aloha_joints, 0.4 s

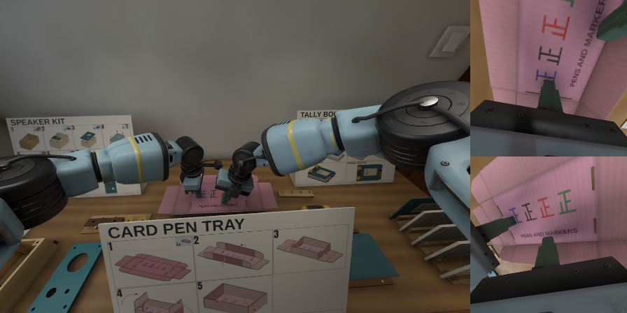R joints 136 9 -129 84 -53 39 -124, 546 14 820, 2 35 -94, -5 -93 -35, 0. L joints 117 20 -103 73 91 -75 -39, 596 113 794, 1 0 -100, -100 4 -1, 0. Torso joints 368. Base. Camera 213 -5 1281, 78 -4 -63, -5 -100 0
[2.048, 0.341, -1.806, 1.277, 1.596, -1.312, -0.676, 0.00, 2.371, 0.156, -2.259, 1.467, -0.928, 0.675, -2.164, 0.00, 0.368, 0.000, 0.000, 0.000]

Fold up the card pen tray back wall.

[2.045, 0.384, -1.812, 1.400, 1.573, -1.306, -0.594, 0.00, 2.371, 0.156, -2.258, 1.466, -0.927, 0.677, -2.166, 0.00, 0.368, 0.000, 0.000, 0.000]
